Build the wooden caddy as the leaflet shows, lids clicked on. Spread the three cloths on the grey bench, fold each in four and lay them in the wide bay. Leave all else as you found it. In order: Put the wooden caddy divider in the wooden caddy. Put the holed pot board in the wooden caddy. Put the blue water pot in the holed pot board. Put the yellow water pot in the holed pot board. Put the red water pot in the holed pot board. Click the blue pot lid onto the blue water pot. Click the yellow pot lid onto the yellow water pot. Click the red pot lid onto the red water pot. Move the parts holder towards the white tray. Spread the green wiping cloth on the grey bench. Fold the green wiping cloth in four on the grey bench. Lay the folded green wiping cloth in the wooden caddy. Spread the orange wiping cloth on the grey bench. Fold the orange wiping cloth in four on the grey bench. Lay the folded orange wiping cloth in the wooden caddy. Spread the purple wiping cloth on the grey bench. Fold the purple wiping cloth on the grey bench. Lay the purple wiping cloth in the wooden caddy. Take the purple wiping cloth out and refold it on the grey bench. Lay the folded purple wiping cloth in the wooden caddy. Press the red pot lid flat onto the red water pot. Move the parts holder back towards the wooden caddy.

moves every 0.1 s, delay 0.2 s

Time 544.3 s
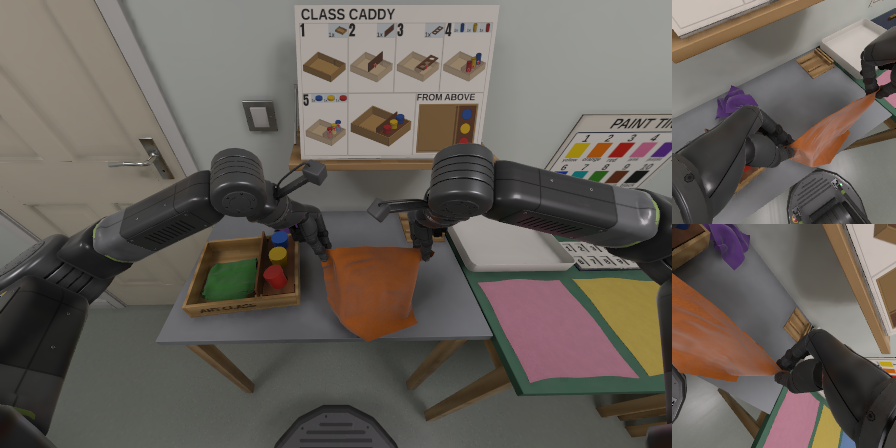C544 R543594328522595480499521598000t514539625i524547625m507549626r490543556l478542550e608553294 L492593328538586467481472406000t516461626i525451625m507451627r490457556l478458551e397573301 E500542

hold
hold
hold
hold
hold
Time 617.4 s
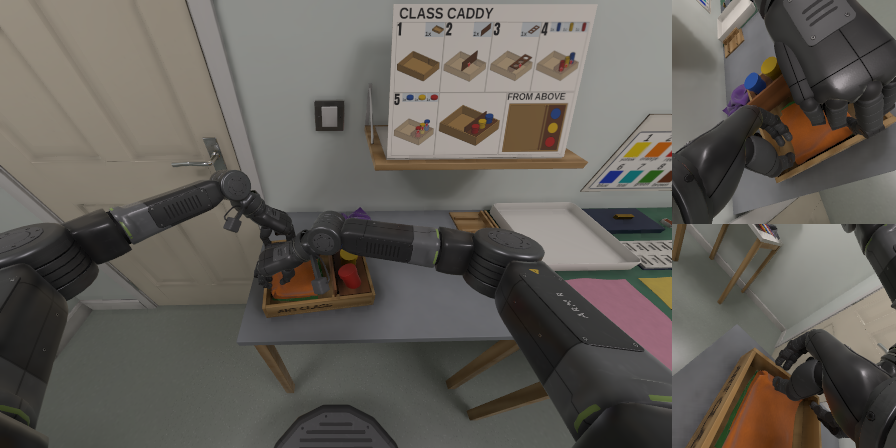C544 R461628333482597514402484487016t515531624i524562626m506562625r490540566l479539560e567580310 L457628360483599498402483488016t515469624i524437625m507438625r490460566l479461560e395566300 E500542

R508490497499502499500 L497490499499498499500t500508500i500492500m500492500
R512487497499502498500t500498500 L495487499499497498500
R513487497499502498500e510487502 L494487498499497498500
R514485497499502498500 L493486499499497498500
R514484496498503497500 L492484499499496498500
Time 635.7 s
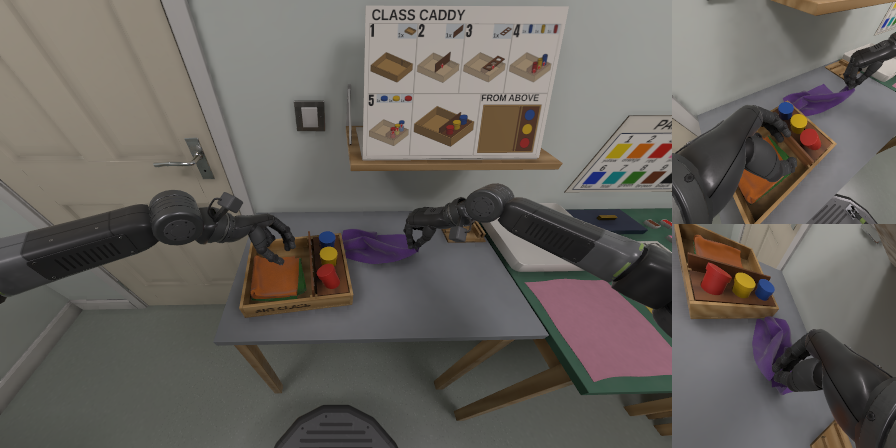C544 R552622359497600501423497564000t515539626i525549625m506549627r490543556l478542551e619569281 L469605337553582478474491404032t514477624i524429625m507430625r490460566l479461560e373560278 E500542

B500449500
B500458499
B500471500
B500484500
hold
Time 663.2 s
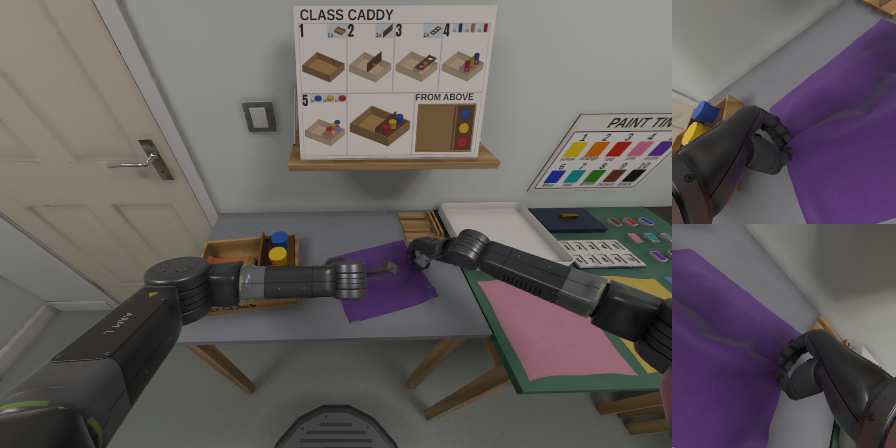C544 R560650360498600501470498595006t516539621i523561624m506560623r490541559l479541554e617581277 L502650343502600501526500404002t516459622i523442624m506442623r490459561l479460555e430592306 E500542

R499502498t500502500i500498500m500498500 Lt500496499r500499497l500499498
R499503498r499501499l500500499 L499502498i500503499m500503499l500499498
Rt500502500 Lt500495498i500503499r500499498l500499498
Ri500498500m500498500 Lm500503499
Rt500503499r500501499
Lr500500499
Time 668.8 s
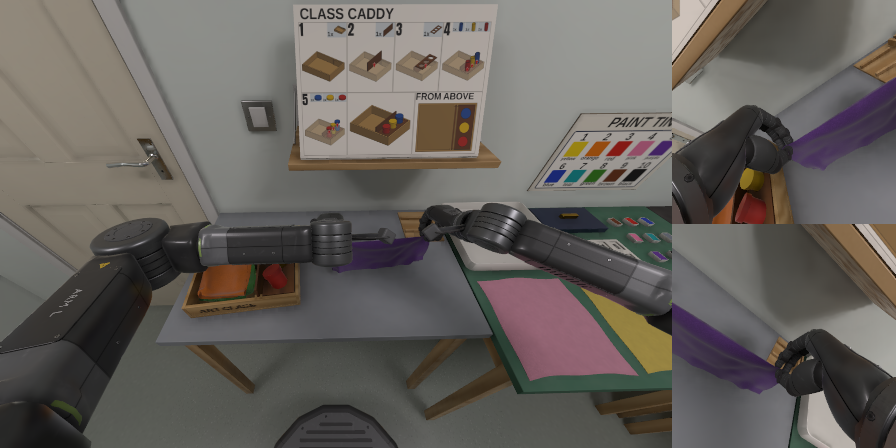C544 R559614358496598520489479597000t516542622i523556624m506555624r490543556l478541551e623571272 L498614352500598521508521402000t516459622i523444624m506445624r490457556l478458551e420574311 E500542

hold
hold
hold
hold
hold
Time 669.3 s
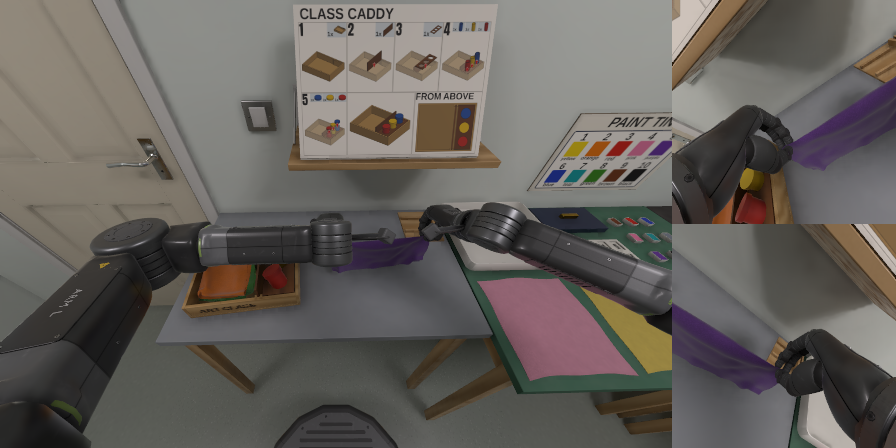C544 R559614358496598520489479597000t516542622i523556624m506555624r490543556l478541551e623571272 L498614352500598521508521402000t516459622i523444624m506445624r490457556l478458551e420574311 E500542

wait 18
Lt500495499
hold
hold
Lt500494498i499504499m500503499
hold
hold
Lm500504499
hold
Li500505499
hold
Lt500493498
Lm499504498
hold
Lt500492497i499505498
hold
R500499499
R500502497 L499502497
R500506494 L499505495
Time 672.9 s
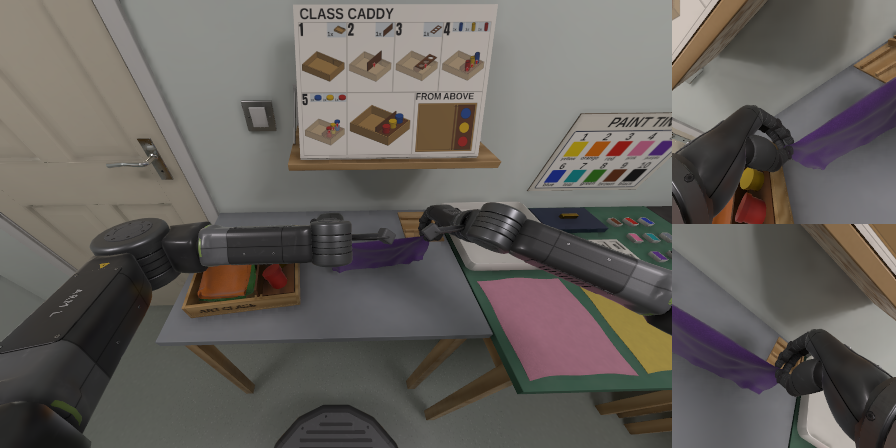C544 R559614358496598520489479597000t516542622i523556624m506555624r490543556l478541551e623571272 L498614352500598521508521402000t517458623i524445625m506446624r490457556l478458551e420574311 E500542

R500509492501500500500 L499509494501500500500
R500510492 L499510493
R500511492501500501500 L499511492501500500500
R501511491 L499511491
R501511488 L500511489e501504499
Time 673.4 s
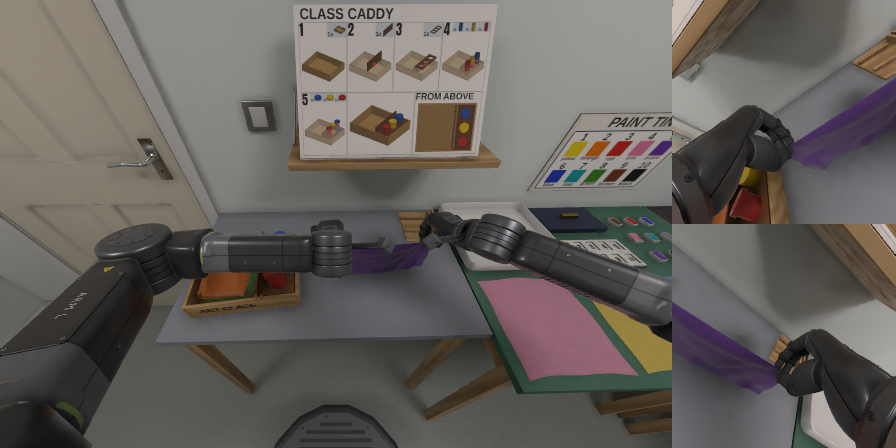C544 R559619356496598521489479597000t516542622i523556624m506555624r490543556l478541551e624572270 L498619350500598522508522403000t517458623i524445625m506446624r490457556l478458551e420576311 E500542

R501509486 L500510487
R501508484 L501508484
R501508483499500499500 L501508482499500500500
R501507483 L501508482498500500500
R501508482498500500500 L501508482
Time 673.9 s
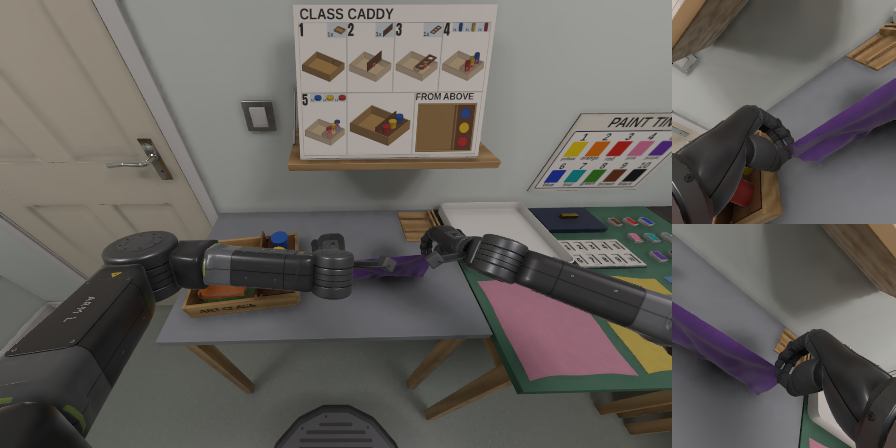C544 R560624349495598521489478597000t516542622i523556624m506555624r490543556l478541551e626573265 L498624343500598522508522403000t517458623i524445625m506446624r490457556l478458551e420579310 E500542

R501508481 L501508481
R501508481498500500500 L501508481499500500500
R501510482 L501510482498500500500e503506498
R501512483498500499500 L500512483498500500500
R501512484498500499500 L500512484498500500500
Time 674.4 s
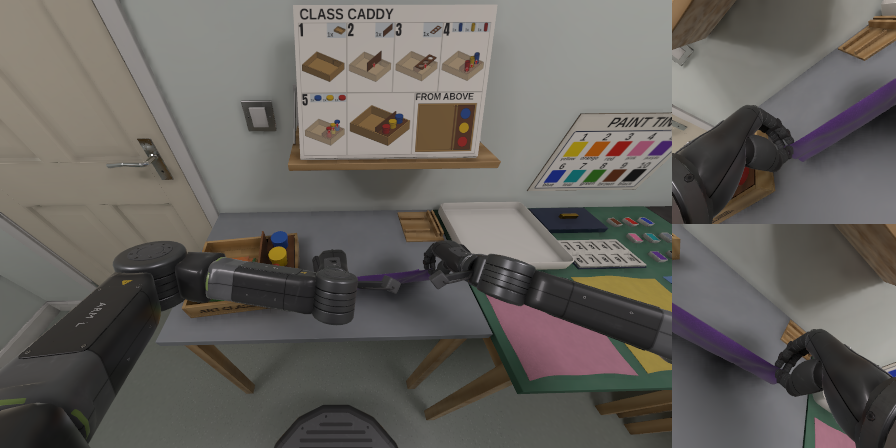C544 R561628341495598519489481597000t516542622i523556624m506555624r490543556l478541551e628573260 L499628335500598520508520402000t517458623i524445625m506446624r490457556l478458551e422584308 E500542

R501512485498500499500 L500513484497500500500
R501512485498500500500 L501512485
R501512485498500500500 L501512486498500500500
R500511486498500500500 L501511486498500499500
R500510487498500500500 L500511487498500499500
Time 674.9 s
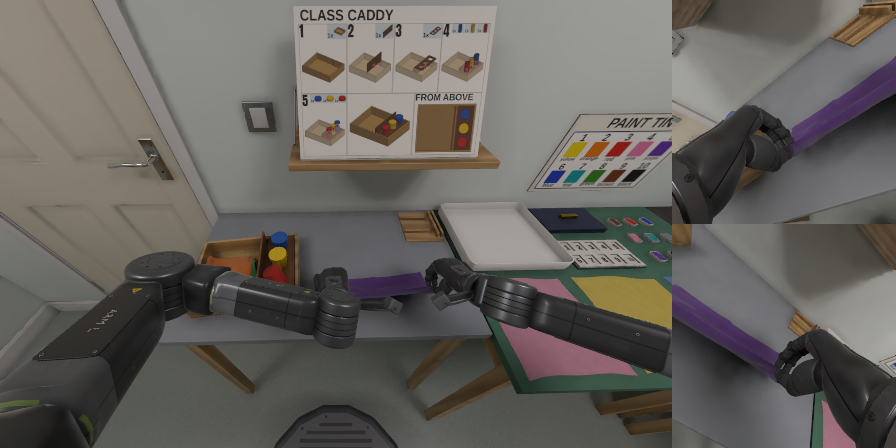C544 R562636332496599515489484598000t516542622i523556624m506555624r490543556l478541551e629573256 L500636326500599516508516402000t517458623i524445625m506446624r490457556l478458551e423589307 E500542

R500510488498500499500 L500511488498500500500e502506498
R501510489497500499500 L500511489498501500500e503504499
R500510490 L500510490497500500500
R500509491498500500500 L500509491497500500500
R500508492498500500500 L500508492498500499500
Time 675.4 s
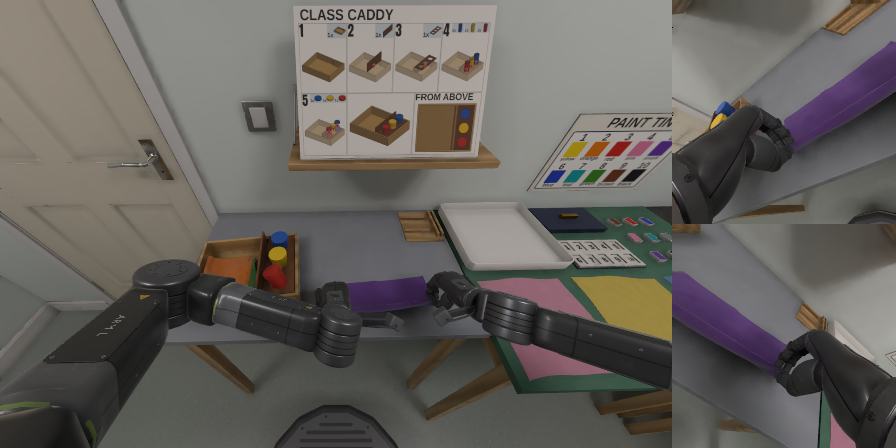C544 R562641326497599512489488599000t516542622i523556624m506555624r490543556l478541551e630574254 L500641321500599513507513401000t517458623i524445625m506446624r490457556l478458551e424592305 E500542

R500506494498500500500 L500507493498500499500
R500504496 L499504496
hold
hold
hold
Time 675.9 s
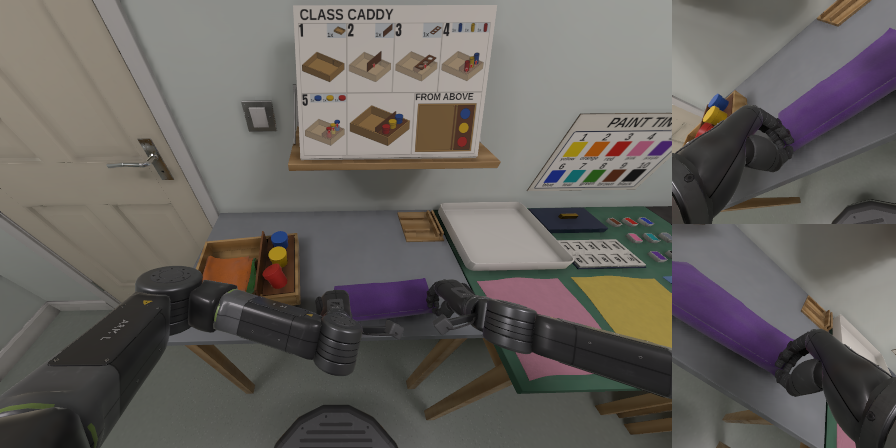C544 R563645323497600509489491599000t516542622i523556624m506555624r490543556l478541551e630574253 L501645317501600509508509401000t517458623i524445625m506447624r490457556l478458551e424595304 E500542

hold
L499499500
hold
R499499501 L499499501
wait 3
R500500498499500499500 L499501498
R500501497498500499500 L499502497499500500500
R499502497497500499500 L499503496498500500500
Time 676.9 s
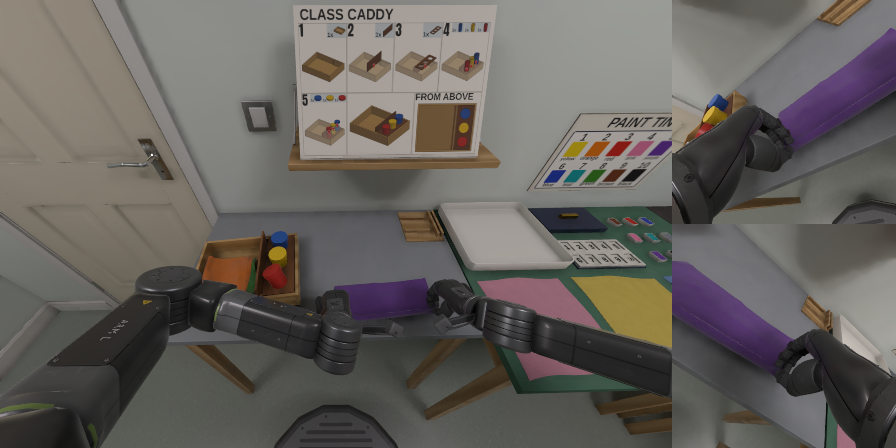C544 R563646323497600509489491599000t516542622i523556624m506555624r490543556l478541551e630574253 L501645317501600509508508401000t517458623i524445625m506447624r490457556l478458551e424595304 E500542

R500502497 L500502497497500500500
R500501498 L499502498
L499500499
hold
hold
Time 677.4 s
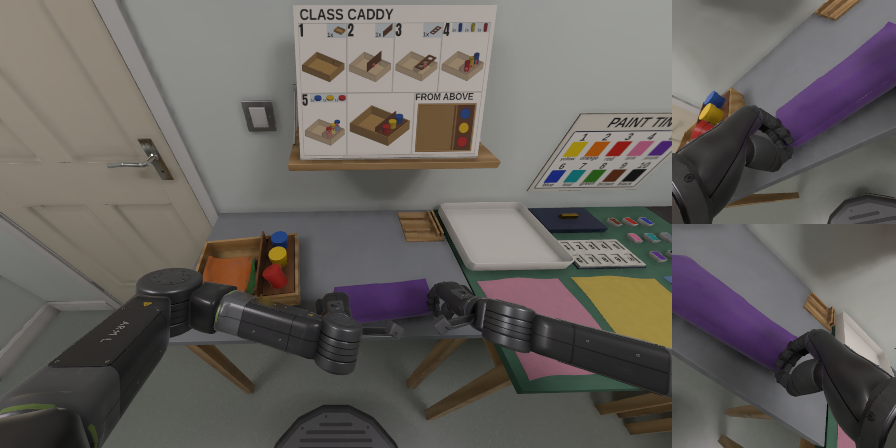C544 R563647322498600506489494599000t516542622i523556624m506555624r490543556l478541551e630575253 L501647316501600505508505400000t517458623i524445625m506447624r490457556l478458551e424596303 E500542

R499499499t500503499i500498500m500499499r500500501 L499499499t499495498i499503499m500502499r500500501
R500499497t499494501i500505501m500506501r500499502l500499501 L499499497t499505500i500495500m500493501r500502503l501502502
R500498496499500500500t499483502i500513501m500514501r500499505l501498506 L499498495t498516502i500486501m501484502r500502505l500501504
R500498495t499480502i500515500m500516501r500498505l501498505 L499498494t499520502i500484500m500483501r500502508l500501505
R499497494i501510500 L500498494i500489500l500501504
R500498494r500500502l500500502 L500498494t500507500i500495500m500495500r500500504l500500502
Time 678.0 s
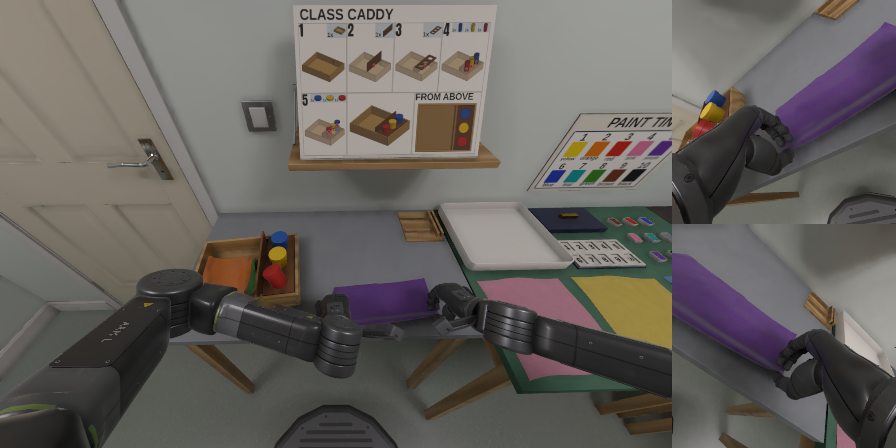C544 R563647320498600505489495599019t516532624i523565625m506565625r490542560l479540555e630574253 L501647314501600506508505400017t515468624i524436626m506435625r490459560l478460554e424596303 E500542

R500498495r500500502 L500498495l500500502
Rr500500502l500500502 L499498497r500500501l501501502
Rr500500502 Ll501501502
R499499499r500500502l501500502
hold
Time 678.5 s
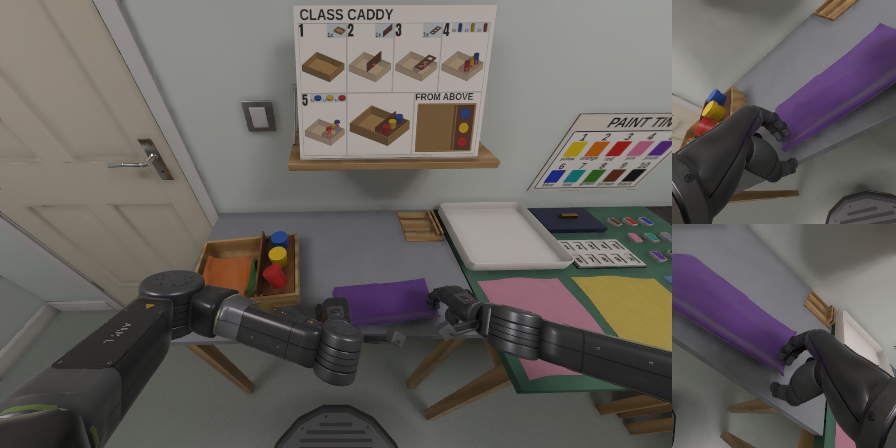C544 R564646318498600505489495599035t515522624i524572625m506572625r490541564l478539558e630573251 L501646312501600506508505400036t515478624i524428625m506428625r490460566l479461559e425597303 E500542

Rr500499501
Rr500499501
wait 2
R500496500 L499497499
R500494500 L498495499
R500492500 L498493499
R500492500 L497492499
R501492500 L497491500e500494503
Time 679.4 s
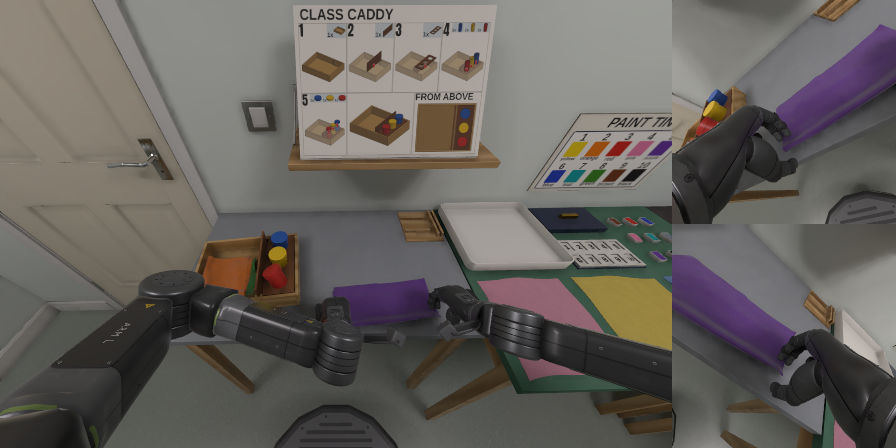C544 R564645318498600505489495599036t515521624i524572625m506572625r490540566l479539560e631572251 L501645312501600506508505400036t515479624i524428625m506428625r490460566l479461559e425597303 E500542

R501491500 L497491500e500494503
R501490500 L498491500e500495503
R501490500500499500500 L498491499
R500491500500497499500 L498491501500502500500
R498492500500495499500 L499492503500505499500
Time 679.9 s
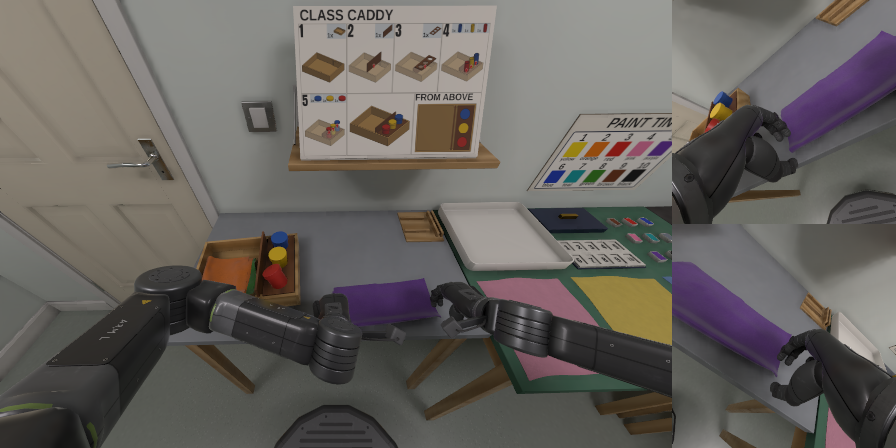C544 R564641318498600505489495599036t515521624i524572625m506572625r490540566l479539560e631570250 L500641312501600506508505400036t515479624i524428625m506428625r490460566l479461559e424595304 E500542

R495493500500491499500 L501494506499510499500
R493494501500487499500 L503495508499513499500
R493495501500486499500 L503495510499514500500
R493496501500485499500 L503495511499515499500
R492496501500484499500 L503496511499516499500e485483503
